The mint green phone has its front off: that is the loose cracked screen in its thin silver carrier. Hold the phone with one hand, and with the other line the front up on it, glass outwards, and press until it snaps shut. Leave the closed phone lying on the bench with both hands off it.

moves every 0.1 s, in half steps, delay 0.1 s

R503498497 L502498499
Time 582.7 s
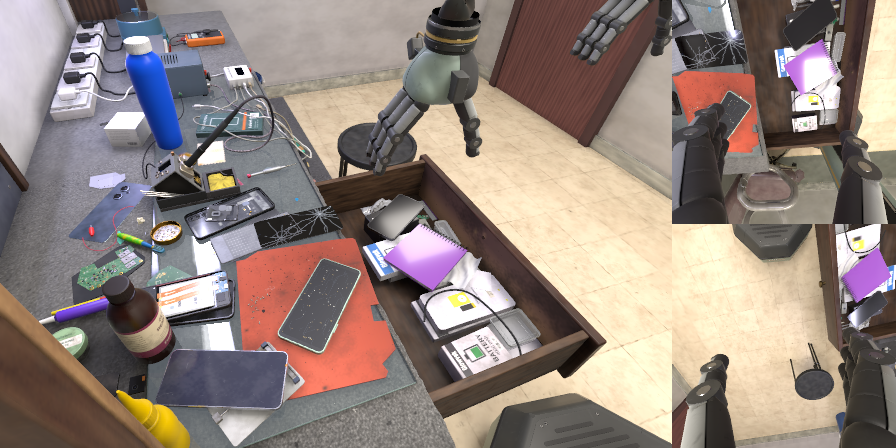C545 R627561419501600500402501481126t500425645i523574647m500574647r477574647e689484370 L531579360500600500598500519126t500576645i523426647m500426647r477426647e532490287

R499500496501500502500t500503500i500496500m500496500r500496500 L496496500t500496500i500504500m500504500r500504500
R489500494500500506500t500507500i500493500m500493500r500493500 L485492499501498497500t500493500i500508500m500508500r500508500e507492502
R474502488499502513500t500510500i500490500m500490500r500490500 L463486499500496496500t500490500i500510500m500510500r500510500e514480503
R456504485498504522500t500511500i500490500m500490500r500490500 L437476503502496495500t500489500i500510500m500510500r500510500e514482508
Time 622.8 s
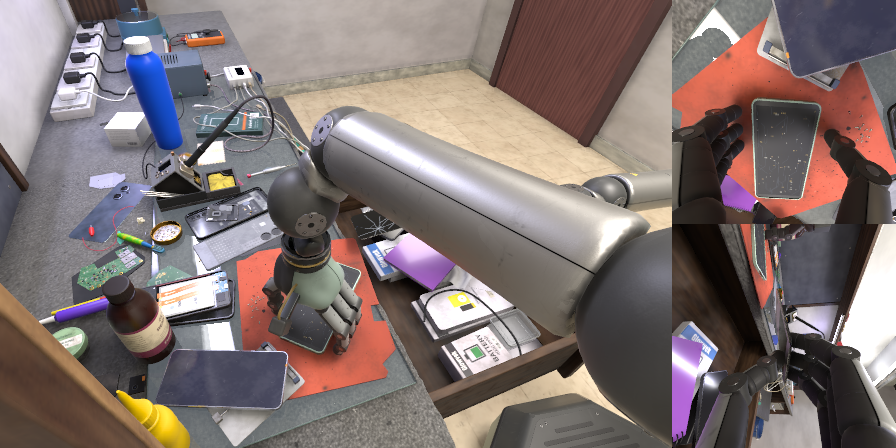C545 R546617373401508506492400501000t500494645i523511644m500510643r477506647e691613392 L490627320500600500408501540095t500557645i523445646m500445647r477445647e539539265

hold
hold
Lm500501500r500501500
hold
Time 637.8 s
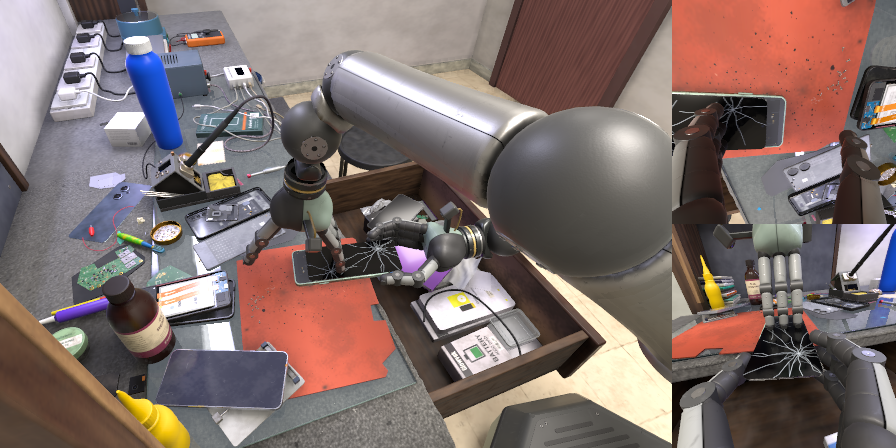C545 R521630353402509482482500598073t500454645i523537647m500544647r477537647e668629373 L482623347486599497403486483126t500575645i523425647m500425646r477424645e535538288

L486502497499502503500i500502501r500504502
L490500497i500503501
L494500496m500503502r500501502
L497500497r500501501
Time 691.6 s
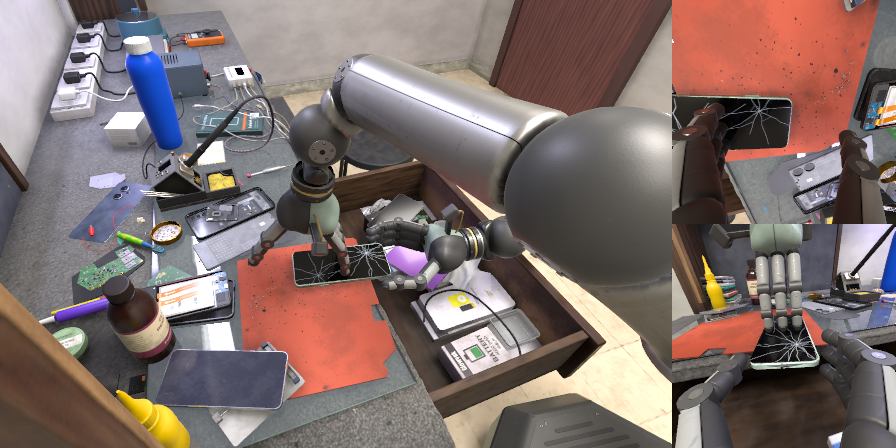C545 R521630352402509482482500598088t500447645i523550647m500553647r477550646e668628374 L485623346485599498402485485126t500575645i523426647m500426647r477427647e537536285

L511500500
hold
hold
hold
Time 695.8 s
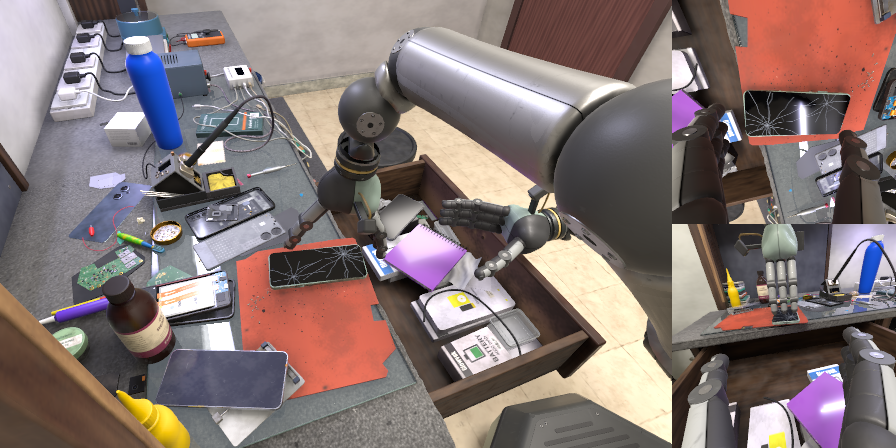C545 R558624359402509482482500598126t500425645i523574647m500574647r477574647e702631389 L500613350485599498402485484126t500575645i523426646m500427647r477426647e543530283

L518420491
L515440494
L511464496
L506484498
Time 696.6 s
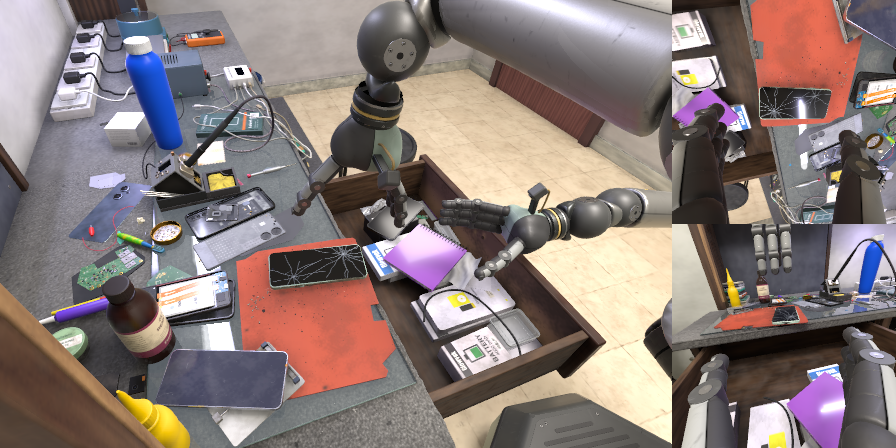C545 R558624359402509482482500598126t500425645i523574647m500574647r477574647e702631389 L504595348485599498402485484126t500575645i523426646m500425647r477426647e552523283

hold
hold
hold
hold
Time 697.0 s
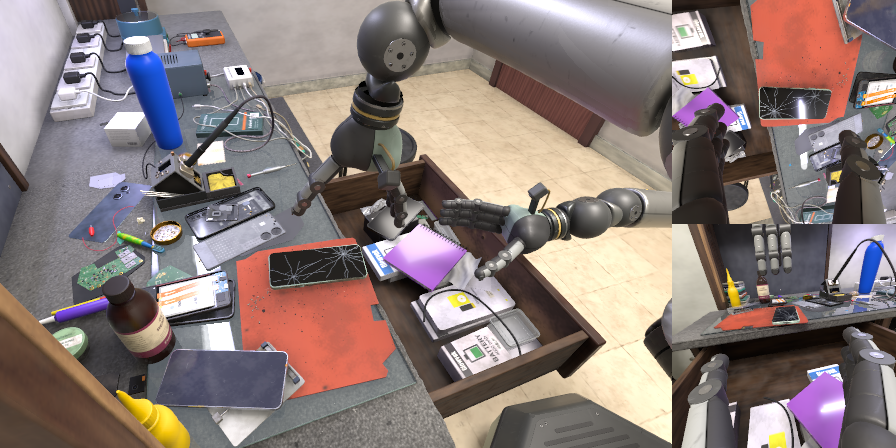C545 R558624359402509482482500598126t500425645i523574647m500574647r477574647e702631389 L504595348485599498402485484126t500575645i523426646m500425647r477426647e552523283

hold
hold
hold
hold
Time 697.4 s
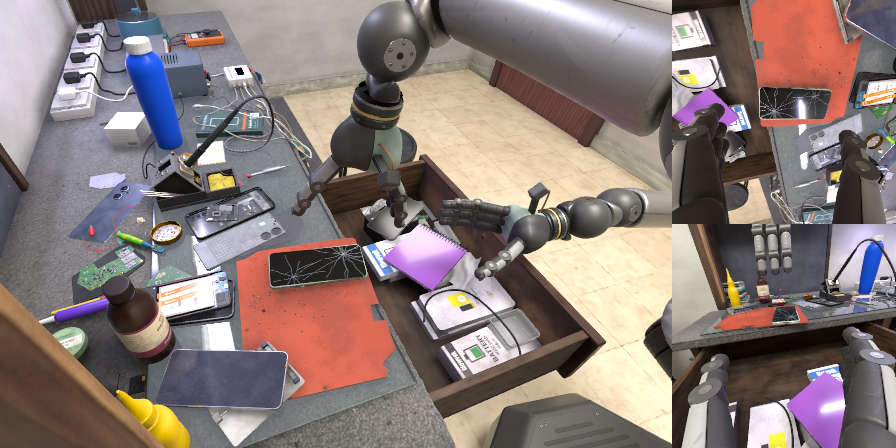C545 R558624359402509482482500598126t500425645i523574647m500574647r477574647e702631389 L504595348485599498402485484126t500575645i523426646m500425647r477426647e552523283

done
